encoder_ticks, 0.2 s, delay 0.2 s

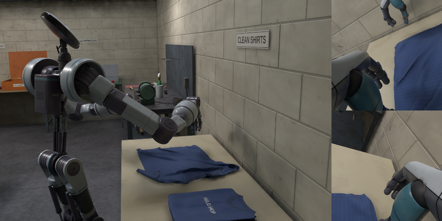R joints 42 44 -27 85 51 -64 1, 772 -385 154, 1 1 -100, 97 25 1, 60, tips 21 18 153, 30 98 155, 6 98 154. L joints 54 24 -70 117 24 -85 55, 544 -108 162, 1 0 -100, -92 38 -1, 60, tips 22 -17 153, 30 -98 155, 6 -98 154. Torso joints 568. Base. Camera -1045 -1544 774, 77 60 -22, 61 -79 -3
2526,2544,1741,3017,2626,1316,2064,60,21,18,153,30,98,155,6,98,154,2665,2322,1253,3375,2316,1085,2675,60,22,-17,153,30,-98,155,6,-98,154,568,0,0,2048

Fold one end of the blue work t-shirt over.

2541,2524,1728,3001,2618,1308,2062,60,21,19,153,30,98,155,6,99,154,2653,2322,1253,3377,2296,1070,2700,60,22,-17,153,30,-98,155,6,-98,154,568,0,0,2048
